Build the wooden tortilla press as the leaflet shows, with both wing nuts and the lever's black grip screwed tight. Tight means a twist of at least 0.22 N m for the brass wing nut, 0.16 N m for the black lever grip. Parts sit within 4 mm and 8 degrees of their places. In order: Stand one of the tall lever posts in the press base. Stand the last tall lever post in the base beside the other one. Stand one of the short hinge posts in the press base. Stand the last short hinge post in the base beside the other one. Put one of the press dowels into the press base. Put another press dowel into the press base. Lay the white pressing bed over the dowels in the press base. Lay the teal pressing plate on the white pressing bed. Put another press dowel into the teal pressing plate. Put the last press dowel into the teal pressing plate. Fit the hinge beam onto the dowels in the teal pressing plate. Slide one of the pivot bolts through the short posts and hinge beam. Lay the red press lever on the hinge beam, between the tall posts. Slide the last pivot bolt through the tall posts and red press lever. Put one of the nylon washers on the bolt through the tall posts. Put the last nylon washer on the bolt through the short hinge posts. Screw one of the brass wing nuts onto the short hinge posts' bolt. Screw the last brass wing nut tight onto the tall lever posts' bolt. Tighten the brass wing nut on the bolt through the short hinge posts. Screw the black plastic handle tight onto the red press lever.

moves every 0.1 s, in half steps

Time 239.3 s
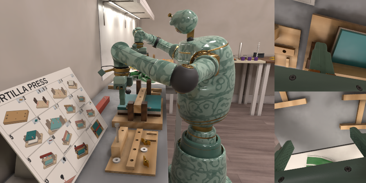C517 R500559603500600500401500511110e537520663 L482575453499600500512500599000e536537409

L496458500
L500478500
L500492500
hold
hold
hold
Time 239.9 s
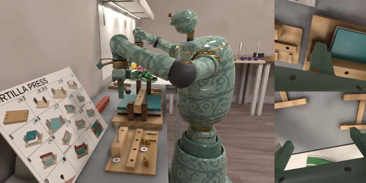C517 R500559603500600500401500511110e537520663 L481569453499600500512500599000e535534410

B500506502
B499516506
L501500494500500500500 B498527511
B497537515
B496545517
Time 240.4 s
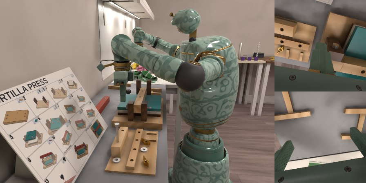C517 R500559590500600500400500508110e535520651 L485569439500600499509501600000e540534398

L502500500 B495551519
B495554521
B495555521
B496553520
B496548519
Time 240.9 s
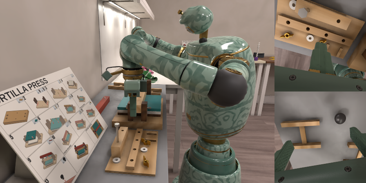C517 R500559554500600500400500501110e531520618 L496569403499600499502501600000e554534366

B496542516
B497533512
B499521508
B500509504
hold
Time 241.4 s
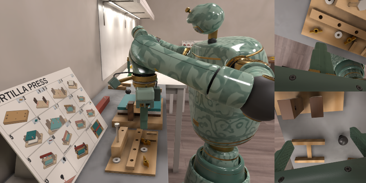C517 R501559535500600500400500497110e529520601 L504569384499600500498500600000e563534349

hold
hold
hold
hold
hold
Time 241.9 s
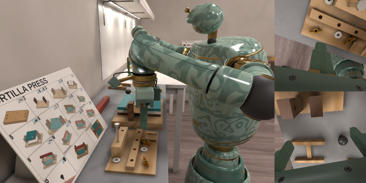C517 R501559536500600500400500497110e529520601 L503569384500600499498501600000e563534349

hold
hold
R486500486500500500460 L525490505
R470502467500502500460 L552478510
R449504442500504500460 L584464514
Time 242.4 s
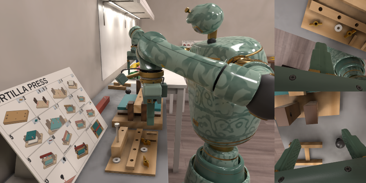C517 R497560531500600500400500498069e526519598 L511566386499600499498501600000e566533348

R432504424500504500470 L605456517
R423504413500504500500 L594460515502500498500
R418504409500506502500 L570470512
R416506410498506502500 L537484506
R417508412498506502500 L514494502
